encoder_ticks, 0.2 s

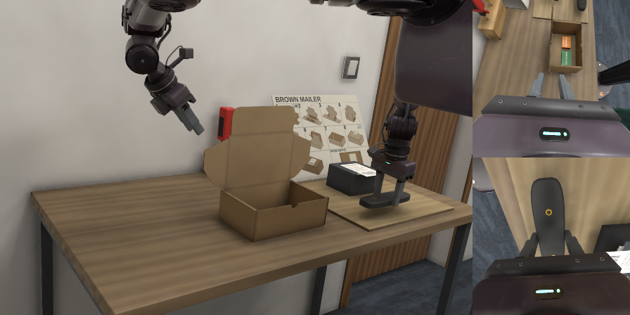R joints 81 58 -124 96 -47 -14 35, 420 -340 59, 7 -6 -100, 100 1 7, 54. L joints 84 47 -98 69 -59 38 28, 577 207 248, -1 -65 -76, -100 0 1, 30. Torso joints 852. Base. Camera -344 747 487, 78 -57 -27, -56 -82 10
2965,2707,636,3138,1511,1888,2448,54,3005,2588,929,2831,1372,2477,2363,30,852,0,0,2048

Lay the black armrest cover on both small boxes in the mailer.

3021,2733,668,3199,1423,1891,2482,44,3005,2588,929,2830,1372,2478,2363,30,852,0,0,2048
